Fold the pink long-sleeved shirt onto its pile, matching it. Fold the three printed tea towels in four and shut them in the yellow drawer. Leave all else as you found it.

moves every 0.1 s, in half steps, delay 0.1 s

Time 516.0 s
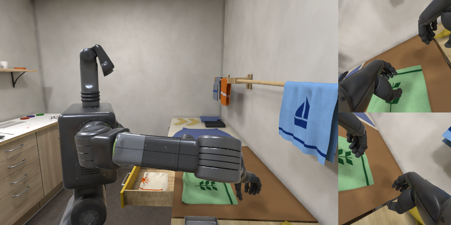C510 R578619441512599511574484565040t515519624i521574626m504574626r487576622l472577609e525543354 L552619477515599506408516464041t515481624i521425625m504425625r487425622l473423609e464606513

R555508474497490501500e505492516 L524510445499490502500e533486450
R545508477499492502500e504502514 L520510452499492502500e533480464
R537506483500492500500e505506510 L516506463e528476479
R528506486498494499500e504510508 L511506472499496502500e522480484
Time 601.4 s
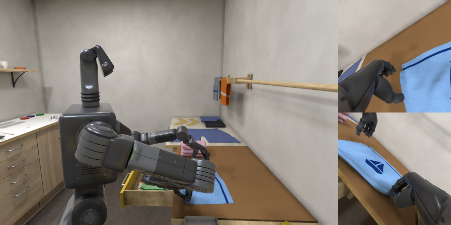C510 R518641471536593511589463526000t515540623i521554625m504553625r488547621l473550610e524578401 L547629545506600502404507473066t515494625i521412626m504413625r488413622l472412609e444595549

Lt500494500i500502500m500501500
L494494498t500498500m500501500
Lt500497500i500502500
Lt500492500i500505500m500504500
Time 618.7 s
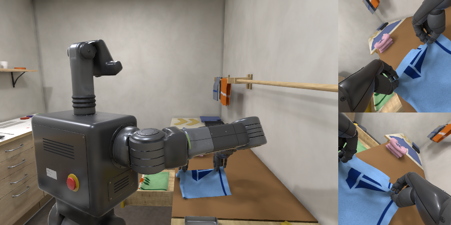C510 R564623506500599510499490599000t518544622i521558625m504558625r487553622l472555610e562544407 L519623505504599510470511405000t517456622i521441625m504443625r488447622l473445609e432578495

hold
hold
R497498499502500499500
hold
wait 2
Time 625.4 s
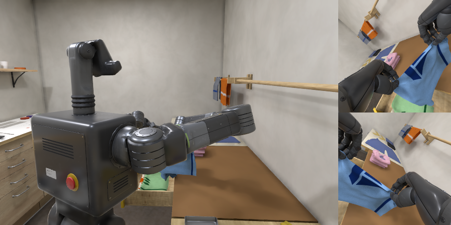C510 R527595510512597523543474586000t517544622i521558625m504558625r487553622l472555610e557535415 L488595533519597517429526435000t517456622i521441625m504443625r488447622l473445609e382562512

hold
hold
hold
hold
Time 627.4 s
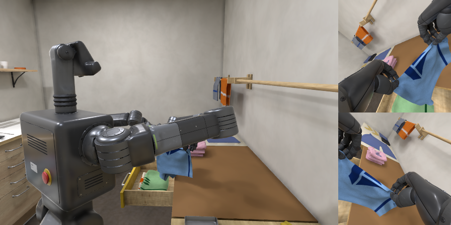C510 R522594505515596521555474579000t517544622i522558625m504558625r487553622l472555610e538535407 L487594533522597514420526446000t517456622i521441625m504443625r488447622l473445609e379562529

B493566437
B493567436
B492566436
B493565438
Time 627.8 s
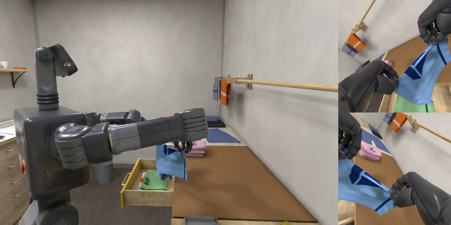C510 R515594500519597518568474568000t517544622i522558625m504558625r487553622l472555610e513535400 L486595534524597510412526461000t517456622i521441625m504443625r488447622l473445609e379562549

B493561442
B493557446
B494551451
B495543458
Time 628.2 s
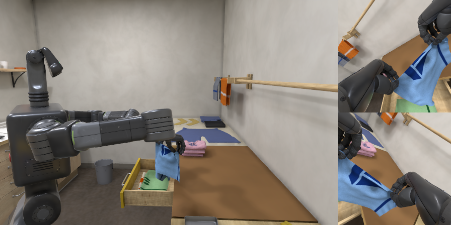C510 R508595496522597515579474555000t517544622i522558625m504558625r487553622l472555610e489535398 L485595535525597506406526476000t517456622i521441625m504443625r488447622l473445609e382562567

B495534467
B496526475
B498516485
B499507494
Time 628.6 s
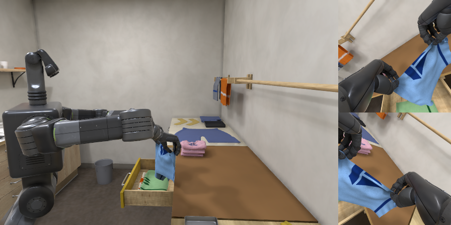C510 R503595495523597512584474547000t517544622i522558625m504558625r487553622l472555610e474535399 L484595536526597503404526486000t517456622i521441625m504443625r488447622l473445609e386562578

B500505496
B501511493
B503520487
B504529481
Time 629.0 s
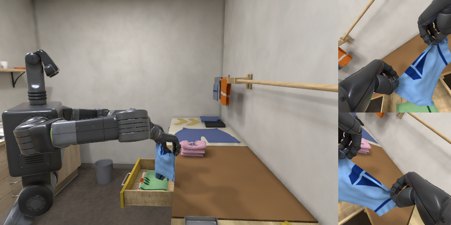C510 R503595494523597512585474545000t517544622i522558625m504558625r487553622l472555610e471535400 L485594535525597503404526488000t517456622i521441625m504443625r488447622l473445609e386562581

B505538476
B506544472
B507551468
B508556464
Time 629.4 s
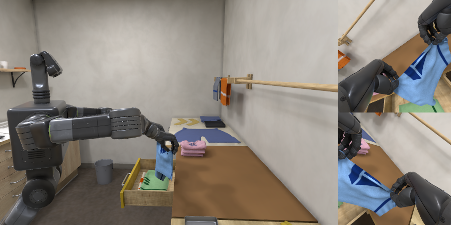C510 R501595500524597510588474540000t517544622i522558625m504558625r487553622l472555610e464535408 L485595543526597501404526494000t517456622i521441625m504443625r488447622l473445609e390562594

B509561461
B509563459
B510566458
B510567457
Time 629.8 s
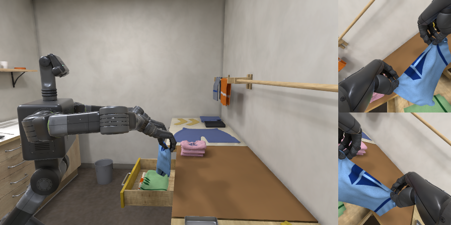C510 R498595509525597508592474530000t517544622i522558625m504558625r487553622l472555610e451535421 L488595553526597498403526505000t517456622i521441625m504443625r488447622l473445609e399562614

B510568456
B510566457
B510564459
B510562460
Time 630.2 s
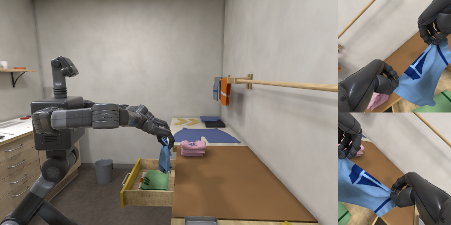C510 R497595519526597504595474518000t517544622i522558625m504558625r487553622l472555610e439535438 L492595564525597495405526517000t517456622i521441625m504443625r488447622l473445609e411562636

B508558463
B508554466
B507547470
B506540474
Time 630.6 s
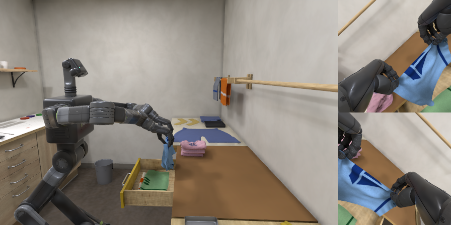C510 R497595529526597502596474508000t517544622i522558625m504558625r487553622l472555610e430535454 L497595574524597492407526527000t517456622i521441625m504443625r488447622l473445609e424562654

B504533479
B503525483
B502517489
B501508495
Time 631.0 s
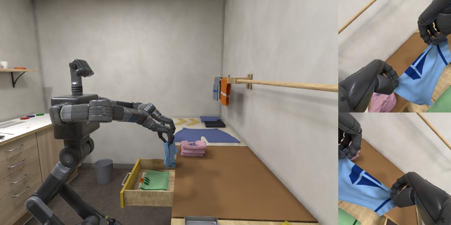C510 R497595534526597500597474501000t517544622i522558625m504558625r487553622l472555610e426535464 L500595579524597490409526533000t517456622i521441625m504443625r488447622l473445609e433562663

hold
hold
hold
hold
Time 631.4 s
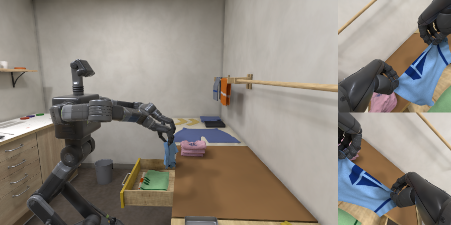C510 R497595534526597500597474500000t517544622i522558625m504558625r487553622l472555610e425535465 L500595579524597490410526534000t517456622i521441625m504443625r488447622l473445609e434562665

hold
L498498502
hold
hold
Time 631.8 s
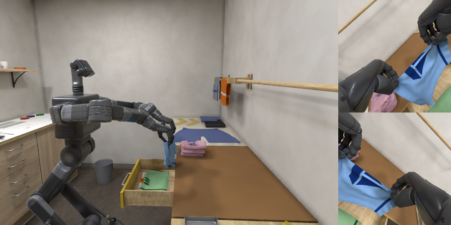C510 R497595534526597500597474500000t517544622i522558625m504558625r487553622l472555610e425535465 L500595580524597490410526534000t517456622i521441625m504443625r488447622l473445609e434562665

hold
hold
hold
hold
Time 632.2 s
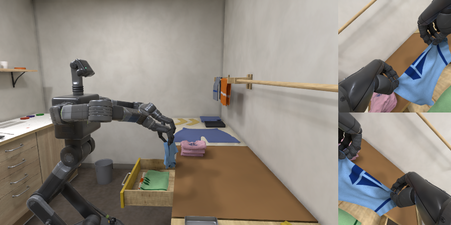C510 R497595534526597500597474500000t517544622i522558625m504558625r487553622l472555610e425535465 L500595579524597490410526534000t517456622i521441625m504443625r488447622l473445609e434562665

hold
hold
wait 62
R504496502 L504496502
R510494503500500498500 L510494503500500498500
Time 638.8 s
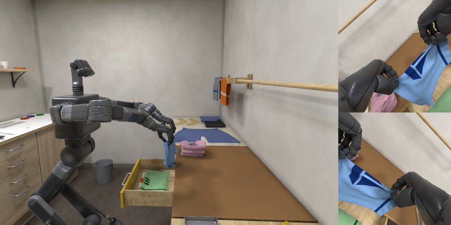C510 R497595534526597500597474500000t517544622i522558625m504558625r487553622l472555610e425535465 L500595579524597490410526534000t517456622i521441625m504443625r488447622l473445609e434562665

R516492505500500496500 L516490505498500496500
R518490505500500496500 L518490505498500496500
R520490504500500496500 L521490506498500494500
R524490504500500494500 L525490506
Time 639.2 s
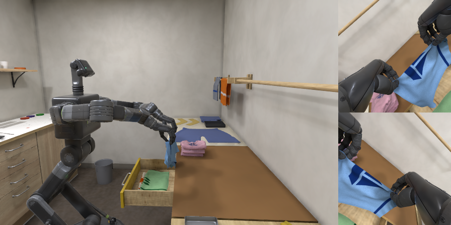C510 R500594535528596500596472500000t517544622i522558625m504558625r487553622l472555610e426535467 L503594580525596490410527534000t517456622i521441625m504443625r488447622l473445609e434562665

R527490506500500494500 L527490506500500494500
R531490506502500494500 L531490506498500494500
R535490505501500492500 L533490506497500492500
R536490503501500492500e509502515 L537492505497500492500
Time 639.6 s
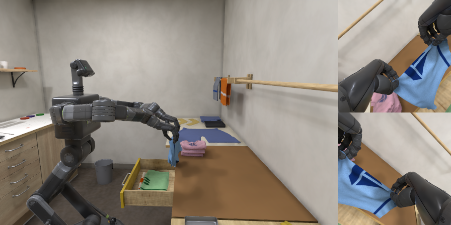C510 R506592536531595500595469501000t517544622i522558625m504558625r487553622l472555610e428536469 L509592581529595489411531534000t517456622i521441625m504443625r488447622l473445609e435562664

R540492501499500492500e511504519 L540494501497500492500
R544494499499500492500e511504519 L544496499497500492500e505502490
R550498496499500490500e512512521 L550498498497500490500e511500481
R554498496501500490500e514514523 L554496498497500490500
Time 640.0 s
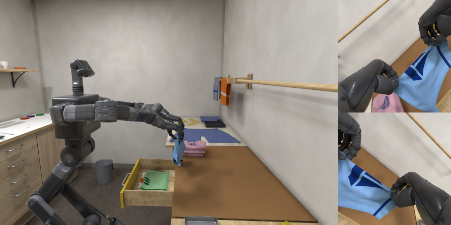C510 R514591537535594500594465501000t517544622i522558625m504558625r487553622l472555610e430537472 L517592582533594487413535533000t517456622i521441625m504443625r488447622l473445609e436562662

R556502496501500490500e516518527 L556500496497500490500
R554502496501500488500e514518525 L554500498495498490500
R548502496499500488500 L546502496495498490500
R538506495499500490500 L536506499497500490500
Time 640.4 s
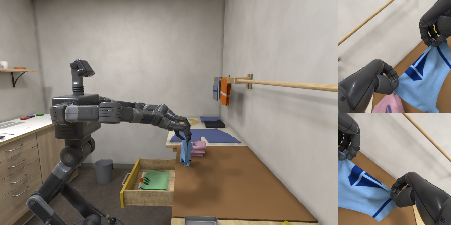C510 R525592536541591500591459500000t517544622i522558625m504558625r487553622l472555610e432539477 L528592581538591485415541532000t517456622i521441625m504443625r488447622l473445609e438562658

R528520498 L526524498
R518536499 L518540499500500496500
R508548499 L506552498
R498552498 L496552500500500500500
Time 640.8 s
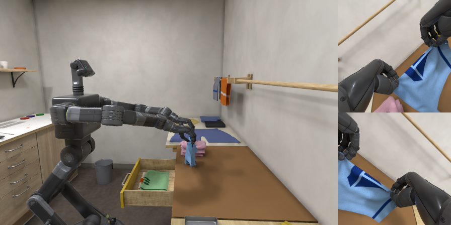C510 R532595536545590500590455501000t517544621i522558625m504558625r487553622l472555610e434544480 L534596581542589484417545532000t517456622i521441625m504443625r488447622l473445609e439565654

R486550499500500500500 L484548501500500502500
R476546500500500502500e500522500 L476544502500500504500
R468542500 L468542502
R464538501500500504500 L462540503502500502500
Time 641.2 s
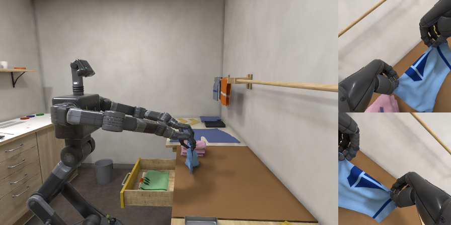C510 R530606536544590500590456501000t517544621i522558625m504558625r487553622l472555610e434550480 L533606581541590484416544532000t517456622i521441625m504443625r488447622l473445609e438571654

R458536501 L458534503502500502500
R456530501500500504500 L456528501
R452526502 L452524502500500504500e484514521
R450522502500500502500 L450522502e484512521
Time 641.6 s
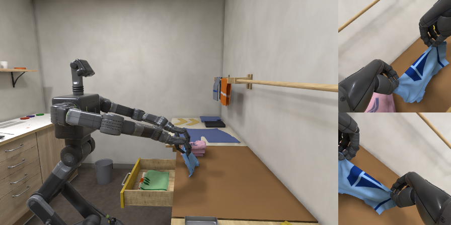C510 R523613536542591500591458501000t517544621i522558625m504558625r487553622l472555610e433553477 L525613581540590485416543532000t517456622i521441625m504443625r488447622l473445609e434576657

R448522502500500502500 L448522502
R448520502e493506486 L450522504502500502500
R448522504500500504500 L448522502
R450522504 L450520504
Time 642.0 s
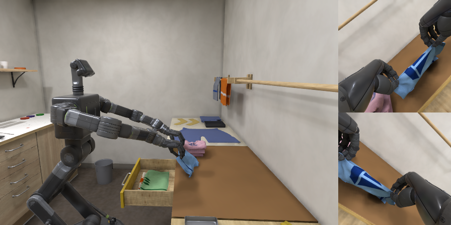C510 R513617537541591500591459500000t517544621i522558625m504558625r487553622l472555610e431555474 L516618582538591485415541532000t517456622i521441625m504443625r488447622l473445609e430579661

R450522502 L450522502500500502500
R450522502500500502500 L452524504
R452524502 L452526502500500504500
R454528504500500502500e494514494 L452528502
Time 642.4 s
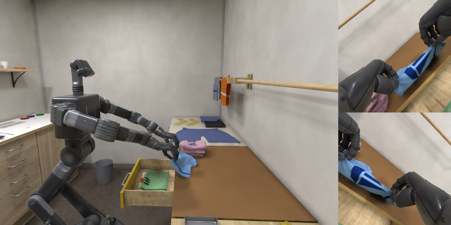C510 R504622537540592500592460501000t517544621i522558625m504558625r487553622l472555610e429558471 L507622582537592485414540532000t517456622i521441625m504443625r488447622l473445609e426582665

R456532503e496514496 L456528501
R458532503500500502500 L458532503502500502500e483514511
R458534501 L458536503e483514509
R458534501500500502500 L460536501
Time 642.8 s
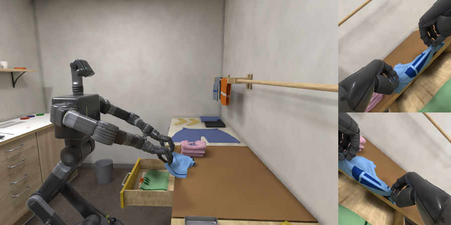C510 R495629538539592500592461500000t517544621i522558625m504558625r487553622l472555610e427562470 L498629583536592486414538533000t517456622i521441625m504443625r488447622l473445609e421586668

R460536501 L460538501500500502500
R462538503500500504500 L462538503
R464538501 L464538503500500504500
R464542501500500504500 L464540501
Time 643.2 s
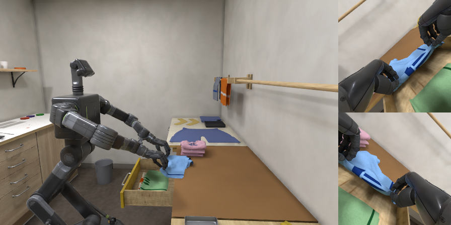C510 R488635538538593500593462500000t517544621i522558625m504558625r487553622l472555610e426566469 L491635583535593486413538533000t517456622i521441625m504443625r488447622l473445609e418590669

R466542501500500504500 L466540501502500504500
R466542501e496522506 L466540501502500504500
R466540501498500504500 L466540503502500504500
R466540503498500506500 L464540503502500506500
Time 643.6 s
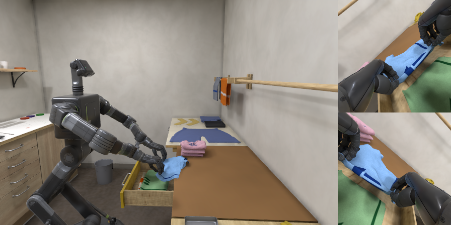C510 R482643539535594500594465500000t517544621i522558625m504558625r487553622l472555610e425571470 L485643584533594487412535533000t517456622i521441625m504443625r488447622l473445609e414593669

R464538503501500508500 L464538503502500506500e488510501
R462538503501500508500 L464538501503500508500
R464534501501500508500 L464536501503500508500
R464532503499500508500 L464532501505500508500
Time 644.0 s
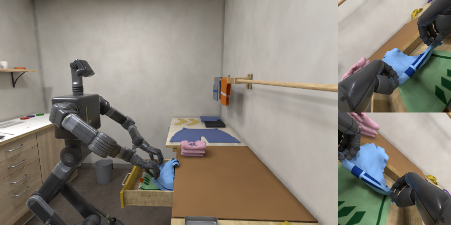C510 R475651539531595500595469500000t517544621i522558625m504558625r487553622l472555610e424575471 L478651584529595488411531534000t517456622i521441625m504443625r488447622l473445609e411596669

R464526503499500510500 L464526503505500508500
R464522503501500510500e498508502 L466522503505500510500
R468518500501500510500e498504502 L466520503503500510500
R470518500501500510500e498504502 L468518500503500510500
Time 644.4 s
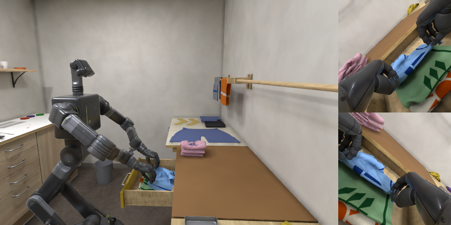C510 R469657540525597500597475500000t517544622i522558625m504558625r487553622l472555610e422578471 L471657584524597491410525534000t517456622i521441625m504443625r488447622l473445609e409598669

R470514502501500508500 L470514500503500508500
R470514502501500508500 L474512500503500508500
R474510500500500506500 L476508502502500506500
R478508500498500506500 L476508502502500506500
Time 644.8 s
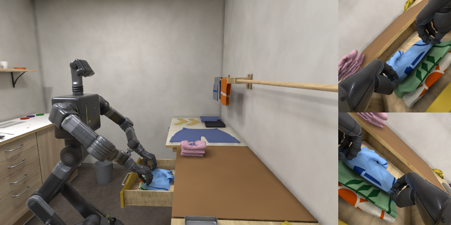C510 R463660540520598500598480500000t517544622i521558625m504558625r487553622l472555610e422579471 L466661585518598493408520535000t517456622i521441625m504443625r488447622l473445609e408598669

R480506500498500506500 L478506502502500504500
R482504501 L482506499502500504500
L490502501
hold
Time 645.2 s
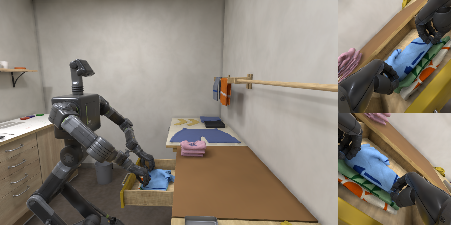C510 R459662540516599500599484500000t517544622i521558625m504558625r487553622l472555610e421580471 L462662585515599494408516535000t517456622i521441625m504443625r488447622l473445609e407599670

hold
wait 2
R502492500 L502490500
R506484500 L506482500500500498500
R512474499502500498500e508482495 L512474499
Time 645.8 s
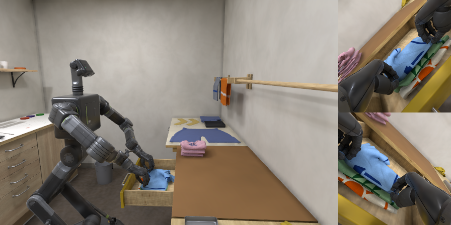C510 R459662540516599500599484500000t517544622i521558625m504558625r487553622l472555610e421580471 L461662585515599494408516535000t517456622i521441625m504443625r488447622l473445609e407599670

R514468497502500496500 L514470499498500496500e512486505
R518462497500500494500 L518462499498500496500
R520458498 L520456498498500496500
R524450498500500494500 L524450498498500496500
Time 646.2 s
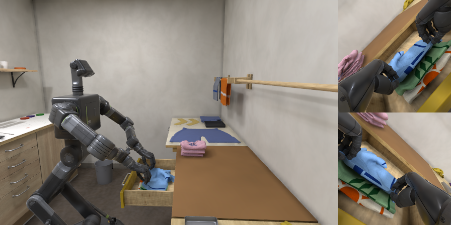C510 R461657540518598500598482500000t517544622i521558625m504558625r487553622l472555610e422577470 L464657585517598493408518535000t517456622i521441625m504443625r488447622l473445609e409597670

R524446498 L526446498498500494500
R528442498502500494500e507466491 L528442498
R530442498e510462493 L530442498500500496500
R532442498500500496500e510462493 L532440498500500496500
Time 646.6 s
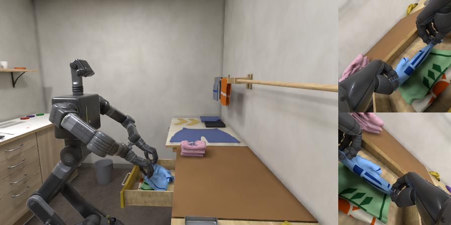C510 R467647540521598500598479500000t517544622i521558625m504558625r487553622l472555610e423572468 L469647584520598492409521534000t517456622i521441625m504443625r488447622l473445609e412593671

R532440498500500496500e508464493 L532440498498500494500
R530440498500500494500e508464493 L530438498
R528438498 L528438498498500496500
R524438498500500496500 L524438498500500496500
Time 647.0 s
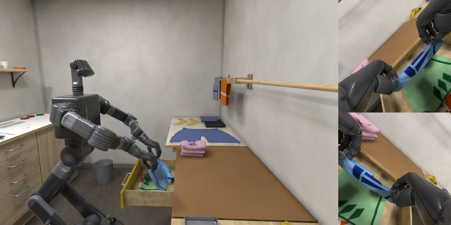C510 R473636539524597500597476500000t517544622i521558625m504558625r487553622l472555610e425565467 L476636584522597491409524534000t517456622i521441625m504443625r488447622l473445609e416589672

R522436498 L520438498500500496500e520470502
R518436497500500498500 L518436499
R518434499500500498500 L518434499
R516434499500500498500e502460494 L516434501
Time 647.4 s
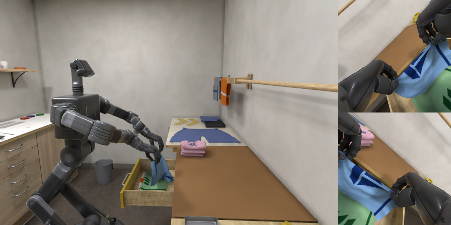C510 R478625539526597500597474500000t517544622i521558625m504558625r487553622l472555610e425558465 L480625584524597491410526534000t517456622i521441625m504443625r488447622l473445609e420584672

R514434499500500498500e502458496 L514434499500500498500
R514434497e500458494 L514432499
R512434497e500458496 L512432499
R512432497500500498500 L512432499
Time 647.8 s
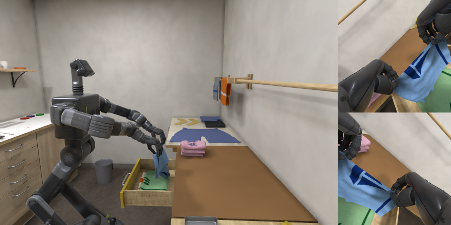C510 R481612539527596500596473500000t517544622i521558625m504558625r487553622l472555610e426550464 L484612584525596491410527534000t517456622i521441625m504443625r488447622l473445609e423578672

R510432499 L510432499
R508432499 L508432499498500498500
R508432499500500498500 L508432499
R506432500e496462498 L506432500
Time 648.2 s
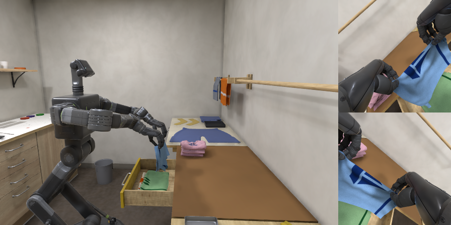C510 R483600539527596500596473500000t517544621i521558625m504558625r487553622l472555610e425544464 L486600584525596490410527534000t517456622i521441625m504443625r488447622l473445609e426573671

R506430500500500498500e496460500 L506430500500500498500
R506432500500500498500e496462498 L506432500
R506432498e492464497 L506432500500500496500
R504434498500500498500 L504434500e514464495
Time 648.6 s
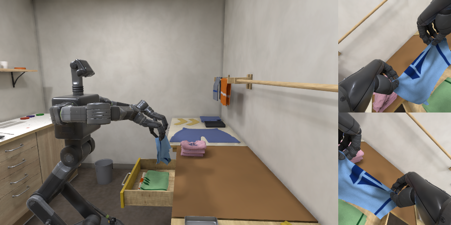C510 R485587539528596500596472501000t517544621i521558625m504558625r487553622l472555610e424536463 L488588584526596490410528534000t517456622i521441625m504443625r488447622l473445609e429567670

R502436498500500498500 L502436500
R502440500 L502438500500500498500
R502446500500500498500 L502446500
R502452500 L502452500
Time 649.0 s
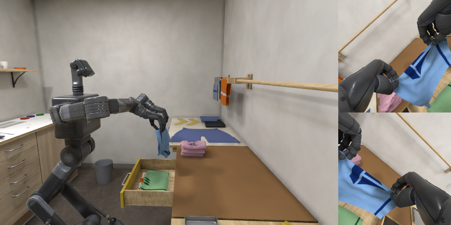C510 R486576539529596500596471501000t517544621i521558625m504558625r487553622l472555610e423530463 L489576583528595489411530534000t517456622i521441625m504443625r488447622l473445609e431561669

R500458500500500498500 L500460500
R498466500 L498464500498500498500
R498474500500500498500 L498472500
R498482498 L498482500
